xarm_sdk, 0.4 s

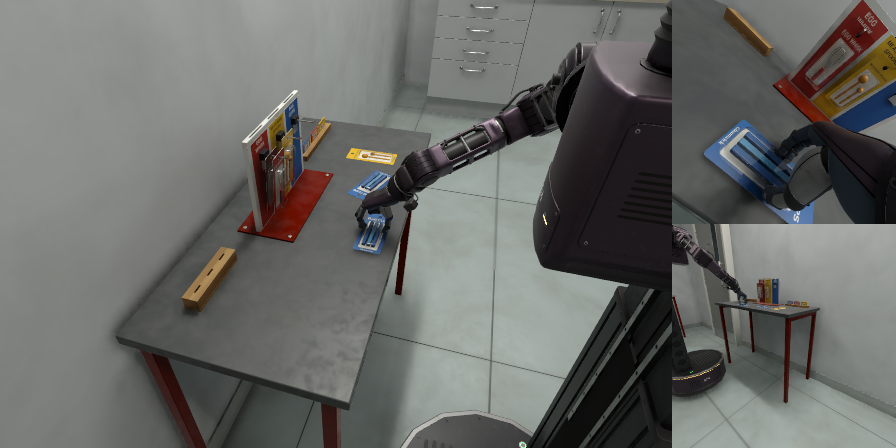R 398 -324 798, 0 0 -100, 100 -2 0, 37, tips 13 13 104, 20 63 105, 6 63 105, -8 33 49, -18 33 44. Base. Camera 235 478 1459, 24 -74 -62, -95 -30 -1
arm.set_servo_cartesian([397.8, -324.1, 798.1, 179.9, -0.1, 88.9])
arm.set_gripper_position(391)
arm.move_thumb(12.9, 13.4, 104.3)
arm.move_index(20.4, 63.1, 105.2)
arm.move_middle(5.7, 63.1, 105.3)
arm.move_ring(-8.1, 33.3, 49.1)
arm.move_little(-17.8, 33.1, 44.4)
base.move(0.0, 0.0, 0.0)

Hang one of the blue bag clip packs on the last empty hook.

arm.set_servo_cartesian([398.2, -324.6, 850.1, 179.9, -0.1, 88.9])
arm.set_gripper_position(233)
arm.move_thumb(13.8, 25.1, 102.6)
arm.move_index(19.9, 57.8, 104.3)
arm.move_middle(5.4, 57.5, 103.6)
arm.move_ring(-8.2, 34.2, 47.7)
arm.move_little(-17.7, 33.9, 43.8)
